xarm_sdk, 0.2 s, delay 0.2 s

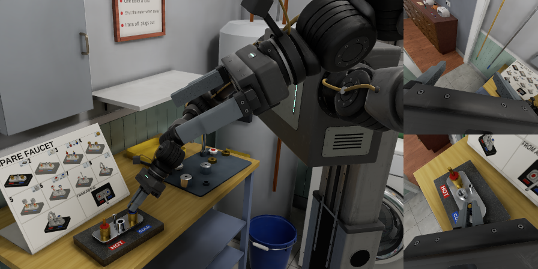R 522 -188 89, 63 23 -74, 35 -94 0, 8. L 443 419 609, 87 -7 -48, -6 -100 4, 110. Base. Camera 509 860 758, -18 -91 -37, -98 19 2
right.set_servo_cartesian([522.0, -187.7, 88.5, 179.9, -41.8, 20.3])
right.set_gripper_position(58)
left.set_servo_cartesian([443.5, 419.4, 608.8, 175.6, -61.3, 0.2])
left.set_gripper_position(850)
base.move(0.0, 0.0, 0.0)

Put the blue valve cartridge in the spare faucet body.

right.set_servo_cartesian([522.3, -187.7, 84.5, 179.8, -40.8, 20.6])
right.set_gripper_position(3)
left.set_servo_cartesian([448.6, 418.7, 607.4, 175.7, -61.0, 0.1])
base.move(0.2, 0.0, 0.0)
